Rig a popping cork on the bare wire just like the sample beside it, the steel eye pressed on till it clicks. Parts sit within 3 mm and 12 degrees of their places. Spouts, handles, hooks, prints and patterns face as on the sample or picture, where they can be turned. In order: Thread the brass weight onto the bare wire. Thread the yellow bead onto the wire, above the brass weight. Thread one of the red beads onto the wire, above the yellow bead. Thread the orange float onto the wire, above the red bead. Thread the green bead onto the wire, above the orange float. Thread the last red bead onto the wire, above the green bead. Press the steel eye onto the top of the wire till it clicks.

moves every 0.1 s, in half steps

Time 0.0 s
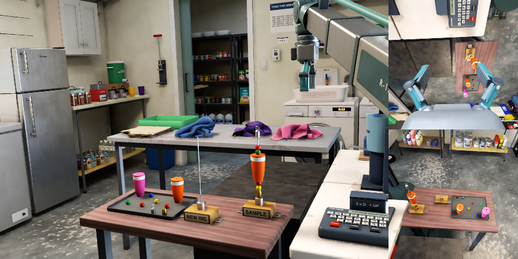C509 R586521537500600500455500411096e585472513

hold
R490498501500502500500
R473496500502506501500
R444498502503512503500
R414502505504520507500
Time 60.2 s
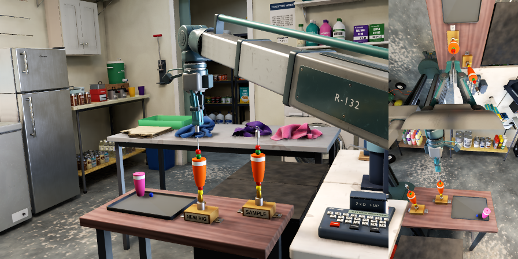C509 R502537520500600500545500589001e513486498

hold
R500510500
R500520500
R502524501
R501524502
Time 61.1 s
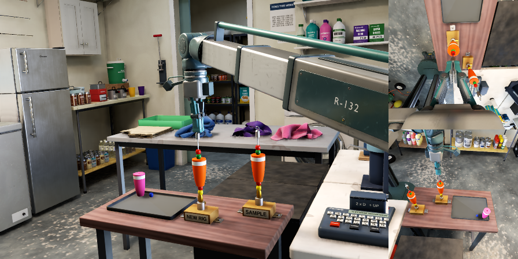C509 R502542520500600500545500589001e513490498

R500502500
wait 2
R500506500
R500510500
R500516500
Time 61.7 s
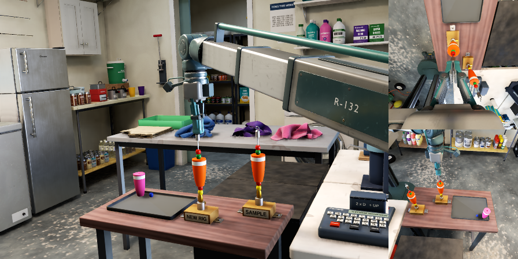C509 R502543520500600500545500589001e513491498

R500522500
R500528500
R500532500
R500532500
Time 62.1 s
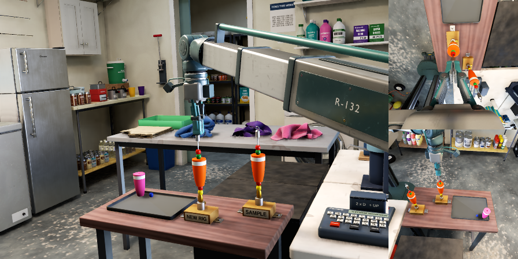C509 R502543520500600501545499589001e513492498

R500534500
hold
hold
R501526502
R501518502
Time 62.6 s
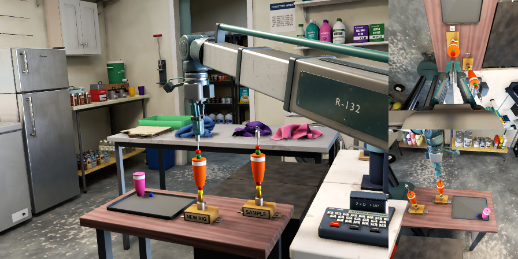C509 R502543520499600501545499589001e513492498

R500510500
R500502500
R500498500
hold
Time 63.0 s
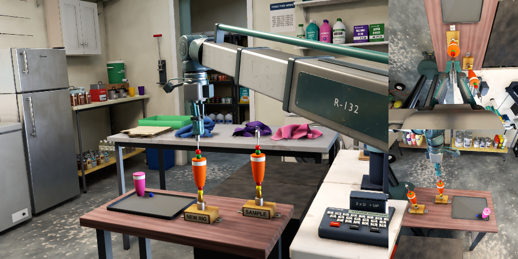C509 R502543520500600500545500589001e513491498

R500496500
hold
hold
R500498500
R500500500500500500534
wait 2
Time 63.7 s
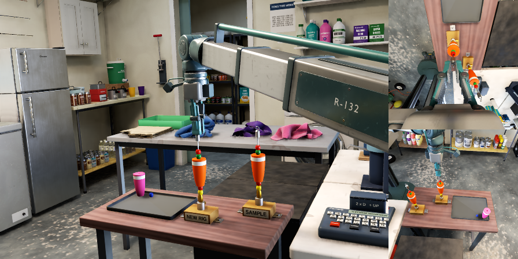C509 R502543520500600500545500589015e513491498

hold
hold
hold
R500498500
R500486500
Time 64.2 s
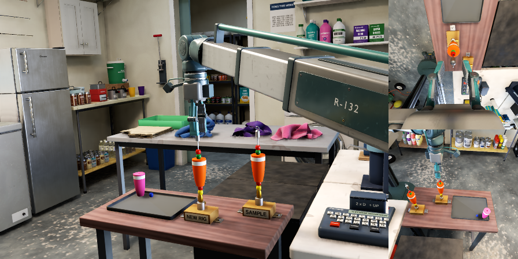C509 R502543520500600500545500589040e513491498

R498468501
R491442505
R480426510
R462424520
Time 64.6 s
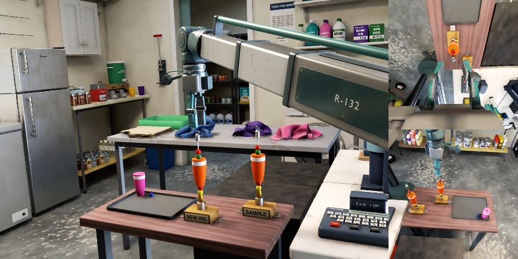C509 R501536521500600500545500589040e512485499

R447436526
R444456528
R451474525
R469486516
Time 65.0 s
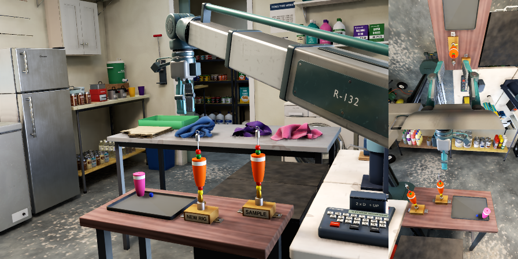C509 R493528525500600500545500590040e504477503

hold
R494498502
hold
hold
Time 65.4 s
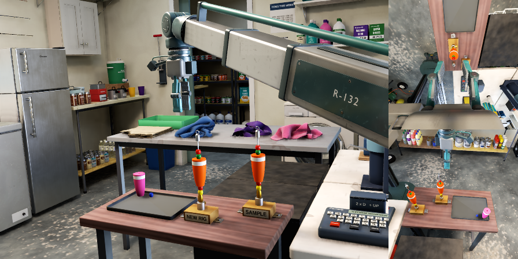C509 R491527526500600500545500589040e502477504

hold
hold
hold
hold
